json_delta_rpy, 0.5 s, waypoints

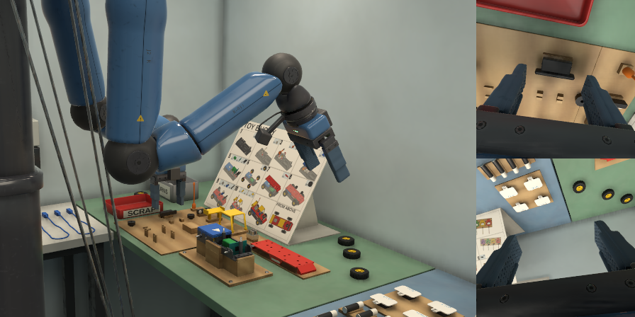R 439 -282 294, 50 -7 -86, 14 99 0, 94. L 437 379 47, -1 0 -100, 100 0 -1, 72. Base. Camera -414 -1189 595, 56 80 -23, 82 -57 2

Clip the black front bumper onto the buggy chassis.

{"right": {"position": {"x": -0.1, "y": 0.1, "z": 0.3}}, "left": {"position": {"x": -0.6, "y": -0.2, "z": -25.9}, "rotation": {"roll": 0.0, "pitch": -0.2, "yaw": 0.5}}, "base": {"forward": -0.1, "left": 0.1, "turn_left": 0.0}}
